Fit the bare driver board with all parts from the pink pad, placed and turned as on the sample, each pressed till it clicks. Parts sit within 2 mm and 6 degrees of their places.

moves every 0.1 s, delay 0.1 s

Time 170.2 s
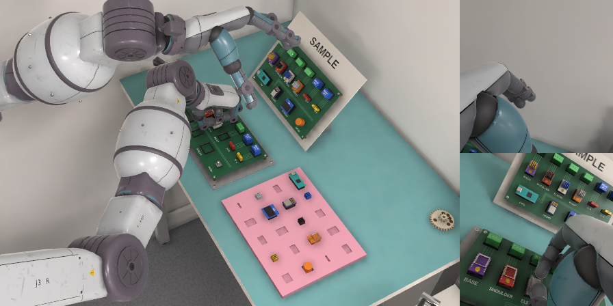C550 R492787509497600506593500537001t524542632i527573635m509555579e446739383 L518680447570566473449521417119t521514652i530370654m506370654e372716463

hold
R500501500
Rt501506498i501495498m500501499
Rt500502499i500498499m500500499
Rt500499500i500501500m500499500
Rm500499501
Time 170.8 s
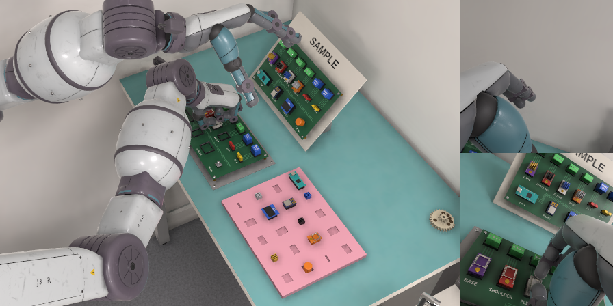C550 R492787509498600505593500537001t524542633i527572635m509555579e446738383 L518679447571566473449521417119t521514652i530370654m506370654e372716463

Rt500498500i500502500
hold
R500501500
R500498500
R500495500i500501500m500500501
R500493500t500501500m500500507
R500493499m500500507
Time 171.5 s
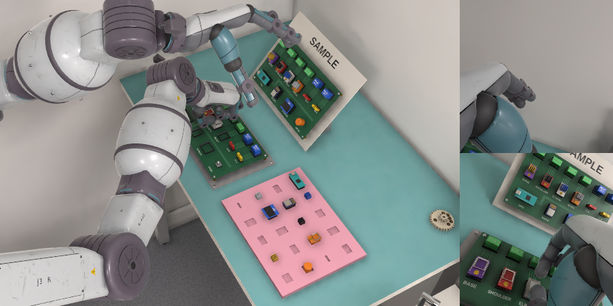C550 R493785509498600505593500537004t524540633i527574635m509555580e447738383 L518679447571566473449521417119t521514652i530370654m506370654e372716463

R502492495m500500508
R505493490i500501500m500500506
R511495483m500500505
R516497475e514505478
R522498466e517506470
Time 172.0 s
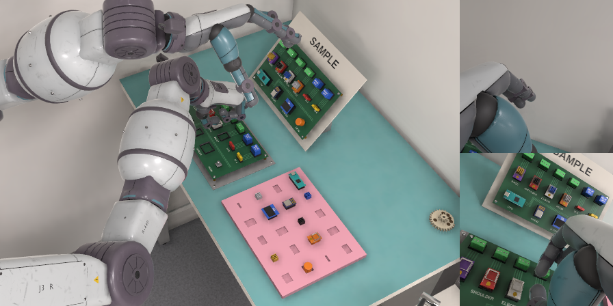C550 R496781504498600505593500537004t524541633i527576635m509554592e449739380 L518679447571566473449521417119t521514652i530370654m506370654e372716463

R527499459e517508464
R528499457e517507462
R528500456e516505462
R528500456499501500500e515503462
R529500456
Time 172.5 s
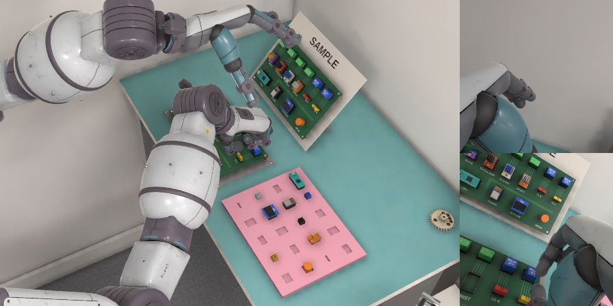C550 R511779481498600506593500537004t524541633i527576635m509554592e458743360 L518679447571566473449521417119t521514652i530370654m506370654e372716463

R528502456
R529502457500500500500
R529501457
R528501456e513495462
R528501456e513493462
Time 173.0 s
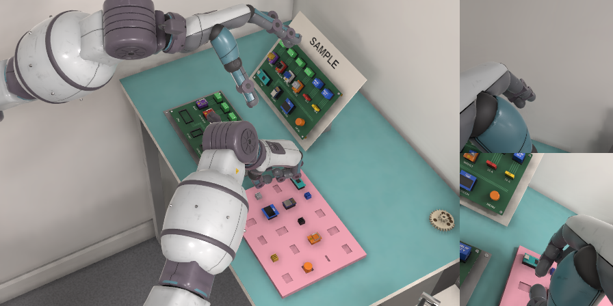C550 R526779457499600505593499536004t524541633i527576635m509554592e464743339 L518679447571566473449521417119t521514652i530370654m506370654e372716463

R528502457
R528504457
R527505459
R523506465499500499500
R518508473
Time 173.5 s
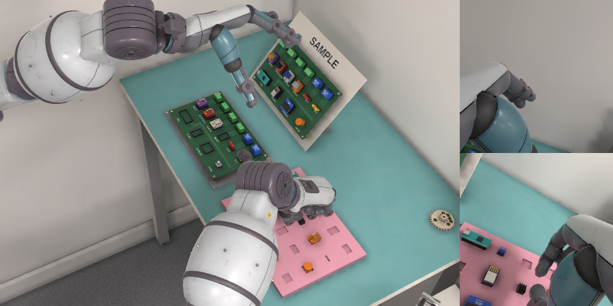C550 R541781434499600505593499536004t524541633i527576635m509554592e469740319 L518679447571566473449521417119t521514652i530370654m506370654e372716463

R512512482
R507513489
R503509495
hold
hold
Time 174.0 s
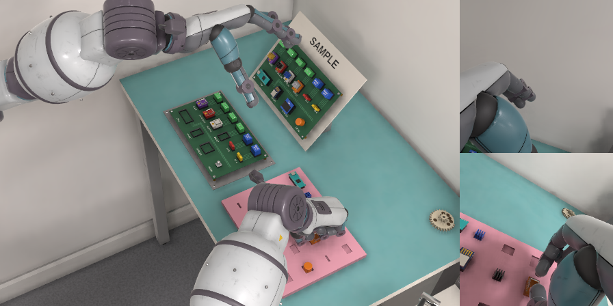C550 R546786427500600505593498536004t524541633i527576635m509554592e469739312 L518679447571566473449521417119t521514652i530370654m506370654e372716463

hold
R500503500
R501505500501500500500
R501506500
R501505500
R500503500
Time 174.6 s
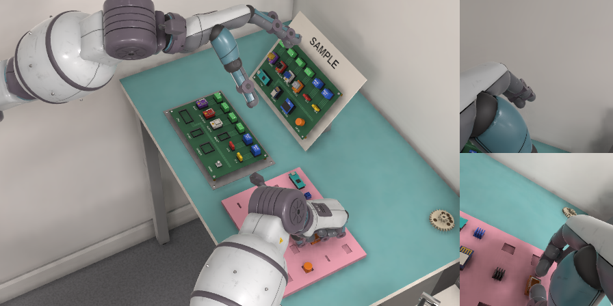C550 R546788427500600505593498536004t524541633i527576635m509554592e469739312 L518679447571566473449521417119t521514652i530370654m506370654e372716463

hold
Rt500502500i500498500
Rt500505500i500495500
R500501500
Rt500499500i500495500
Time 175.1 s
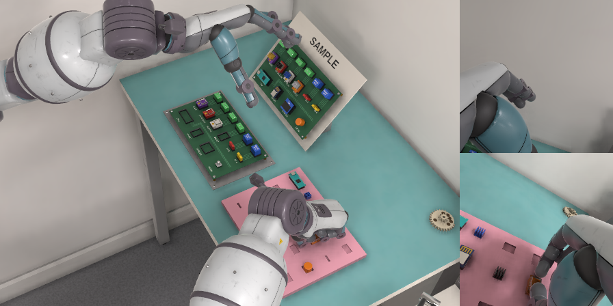C550 R546788427500600505593498536000t524543633i527573636m509554592e469739312 L518679447571566473449521417119t521514652i530370654m506370654e372716463

Rt500501499i500498499
Rt501504498i501496498m500500498
Rt501507497i501495497m500499496
Rt501508497i501494497
Ri501493497m500500496
Rm500500496
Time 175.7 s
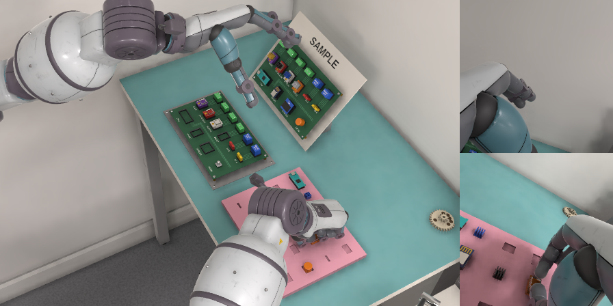C550 R546788427500600505593498536000t524543633i527572636m509554588e469739312 L518679447571566473449521417119t521514652i530370654m506370654e372716463

Rm500500496
Rm500500496
hold
Rm500500496
R500501500
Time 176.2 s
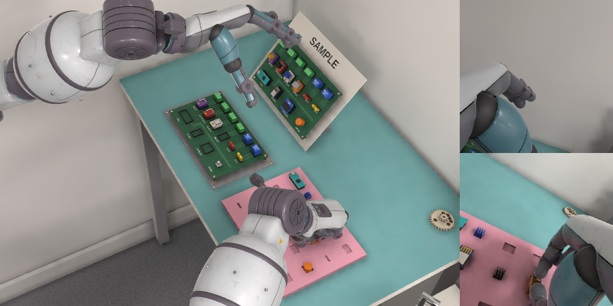C550 R546788427500600505593498536000t524543634i527572636m509554582e469739312 L518679447571566473449521417119t521514652i530370654m506370654e372716463

R500499500
R500497500m500502498
R500495500
R500493500e504496499
R500492500e505495499
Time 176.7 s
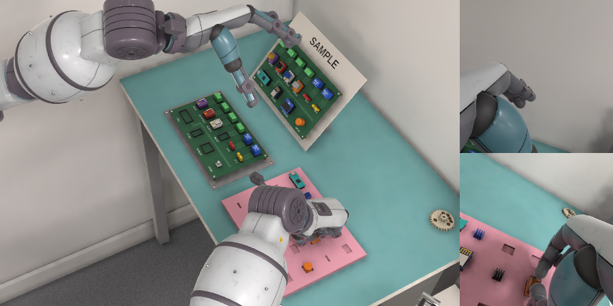C550 R546786427500600505593498536001t524543634i527572636m509556579e469739312 L518679447571566473449521417119t521514652i530370654m506370654e372716463

R498491504
R494490509
R488491517
R483493525
R477495535
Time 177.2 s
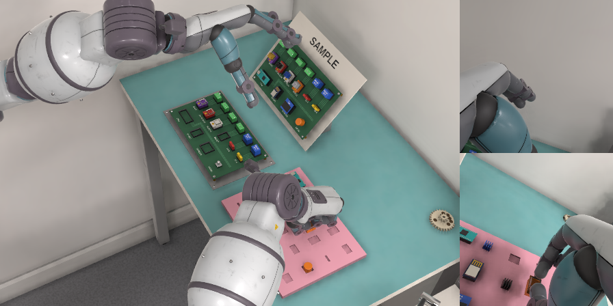C550 R543781432500600506593498536001t524543634i527572636m509556578e470738314 L518679447571566473449521417119t521514652i530370654m506370654e372716463

R472496542
R470497544
R470497544e493504538
R471498545e493503539
R471499544e490503540
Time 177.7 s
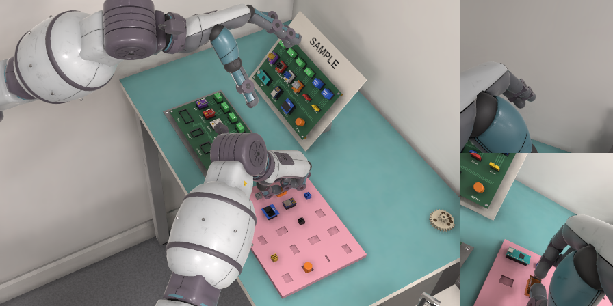C550 R527779455500600505593498536001t524543634i527572636m509556578e466742333 L518679447571566473449521417119t521514652i530370654m506370654e372716463

R470501544e488503539
R471498544500500500500e488500540
R470500544e486499540
R470500544e485498540
R470500543e485497539
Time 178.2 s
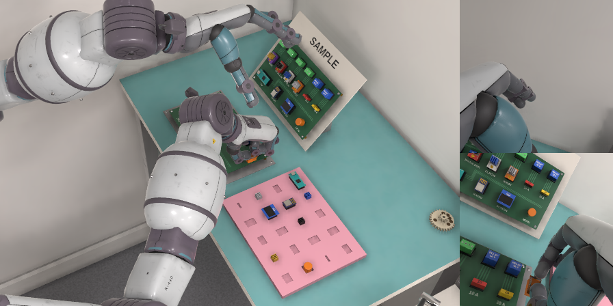C550 R511780479499600505593499536001t524543634i527572636m509556578e460743354 L518679447571566473449521417119t521514652i530370654m506370654e372716463

R471502541e485496537
R477503535
R482503528
R487504518
R492505510
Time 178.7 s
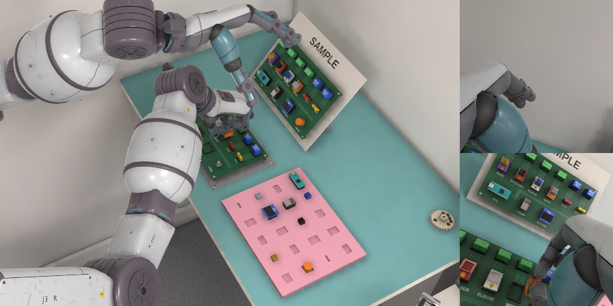C550 R498781498499600504593499536001t524543634i527572636m509556578e452741373 L518679447571566473449521417119t521514652i530370654m506370654e372716463

R497504504
hold
hold
R500500500
R500501500
R500503500501500501500
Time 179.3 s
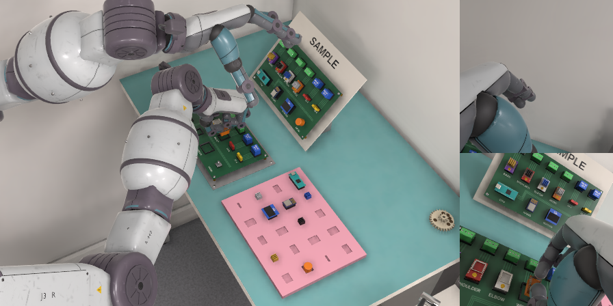C550 R497782500499600505593499536001t524543634i527572636m509556578e450741375 L518679447571566473449521417119t521514652i530370654m506370654e372716463

R500506500
R500506500501500500500
R500505500
R500504500
R500504500
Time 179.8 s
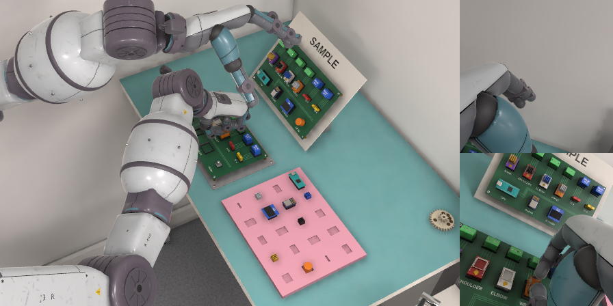C550 R497785500499600506593499536001t524543634i527572636m509556578e450741375 L518679447571566473449521417119t521514652i530370654m506370654e372716463

R500504500
R500505500
hold
hold
hold
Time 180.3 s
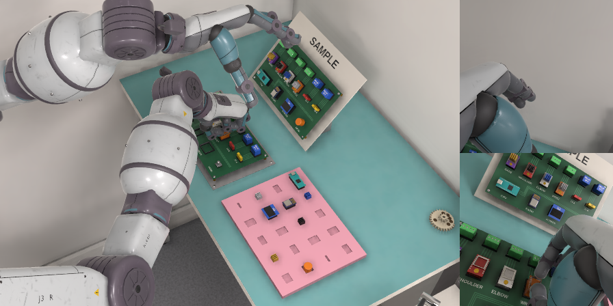C550 R497786500499600506593499536001t524543634i527572636m509556578e449742375 L518679447571566473449521417119t521514652i530370654m506370654e372716463

hold
R500505500
R500508500
R500512500
R500516500
R500516500
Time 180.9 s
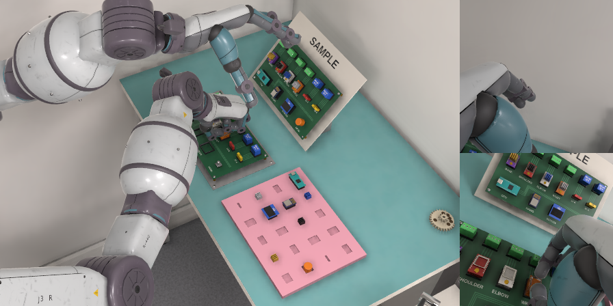C550 R497786500499600507593499536001t524542633i527572635m509556578e449742375 L517679447571566473449521417119t521514652i530370654m506370654e372716463

hold
hold
R500513501
R500507501
R500501501
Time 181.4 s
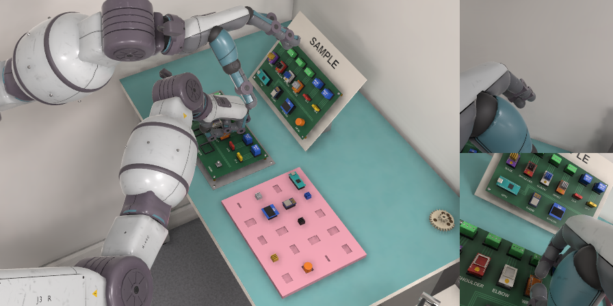C550 R497787500499600507593499536002t524542632i527573635m509556578e449742375 L517680446571566473449521417119t521514652i530370654m506370654e372716463

R500499501
hold
hold
hold
Rt501506497i501495497
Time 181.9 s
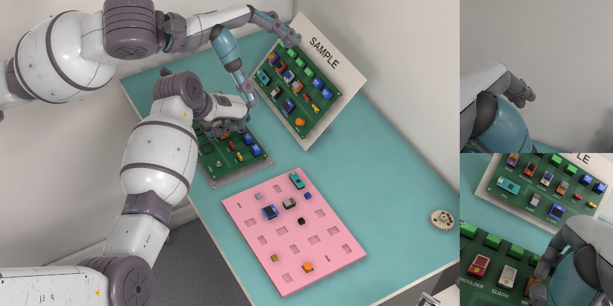C550 R497786500499600506593499536001t524543634i527572636m509556578e449742375 L518679447571566473449521417119t521514652i530370654m506370654e372716463

Rt500502499i500498499
Rt500499500i500501500
hold
Rt501499500i500502500
Rt500498500i500502500
Ri499503500m500499502
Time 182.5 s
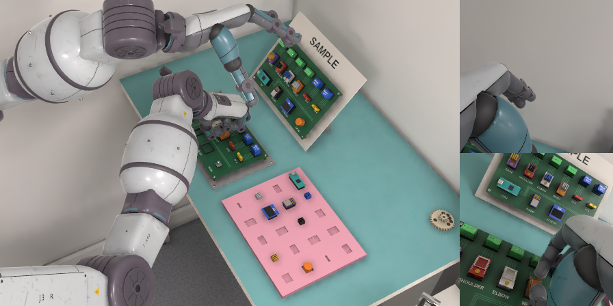C550 R497786500499600506593499536003t524541634i527574636m509556578e449742375 L518679447571566473449521417119t521514652i530370654m506370654e372716463

Rt500499500i500502500m500499507
Rm500498509
R500499499t500501500m500499509
R500495499m499500507
R500492500
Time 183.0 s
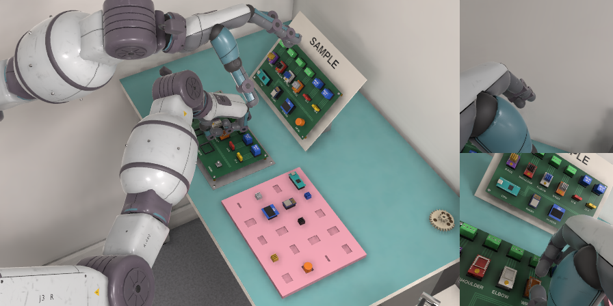C550 R497786500499600506593499536004t524541634i527576636m509554589e449742375 L518679447571566473449521417119t521514652i530370654m506370654e372716463

R500491500e505497500
R502492496m500500501
R506493491
R512495483
R517497476
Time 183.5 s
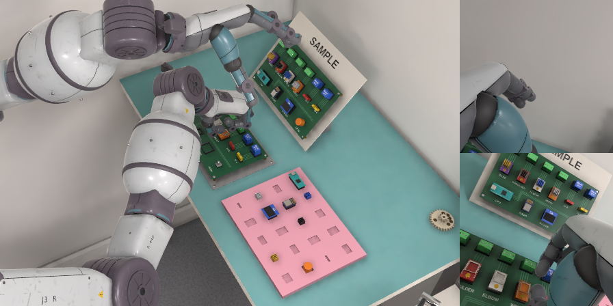C550 R499781498499600506593499536004t524541634i527576636m508554592e452741373 L518679447571566473449521417119t521514652i530370654m506370654e372716463

R522499467
R526499461
R529499458499500500500e517501463
R530499458e518499463
R529500458e515499463
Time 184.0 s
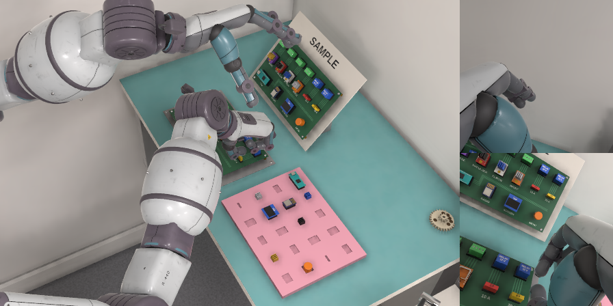C550 R512779478499600506593498536004t524541634i527576636m508554592e458743357 L518679447571566473449521417119t521514652i530370654m506370654e372716463

R528502458499500500500e513500463
R529502459e512498464
R528505461
R523507467
R518509474
